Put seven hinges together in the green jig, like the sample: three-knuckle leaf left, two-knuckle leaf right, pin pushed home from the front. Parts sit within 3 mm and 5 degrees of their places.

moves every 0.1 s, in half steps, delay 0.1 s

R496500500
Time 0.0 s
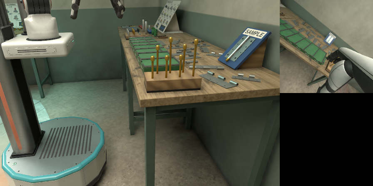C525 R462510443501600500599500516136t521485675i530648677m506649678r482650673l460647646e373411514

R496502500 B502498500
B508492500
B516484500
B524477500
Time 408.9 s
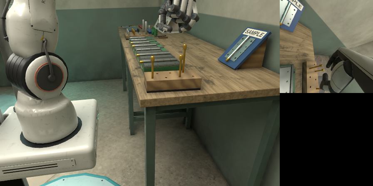C525 R532527428479590461581494442012t524543655i525590656m509562605r486557594l470555585e448455389

R535532476477488525500
R517534485489494513500
R506522494
R502508498498498498500
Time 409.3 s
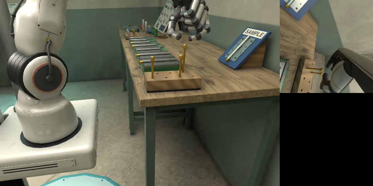C525 R538533422467578448586502448012t524543655i525590656m509562605r486557594l470555585e458459397

hold
hold
hold
hold
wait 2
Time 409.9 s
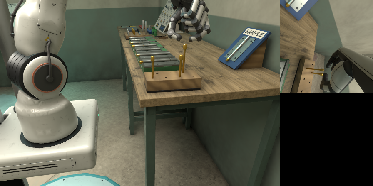C525 R538533422468579447586500449012t524543655i525590656m509562605r486557594l470555585e458459397

hold
R502510498
R502520496502502500500
R502526494
R502526494
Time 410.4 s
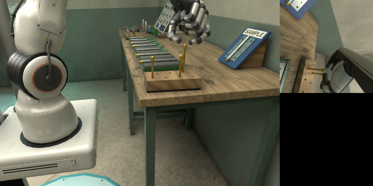C525 R538536422468579448586501448012t524543655i525590656m509562605r486557594l470555585e458459397

R500520494
R500514496
hold
R500502500
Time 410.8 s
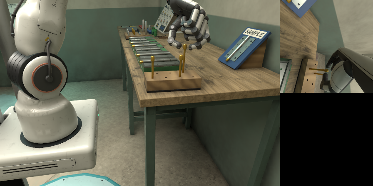C525 R538539421468579448586501448012t524543655i525590656m509562605r486557594l470555585e459459397

hold
Rt500505500i500495500
hold
Ri501495500
Rt500503500i501495500
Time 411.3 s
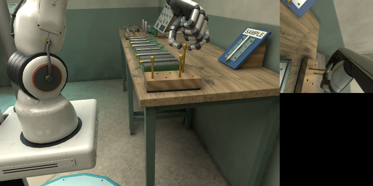C525 R538539421468579448586501448006t524547655i525587657m509562605r486557594l470555585e458459397

Ri501495500
Rt500502500i500495500
Rt500503500i500495500
Rt500501499i500498499
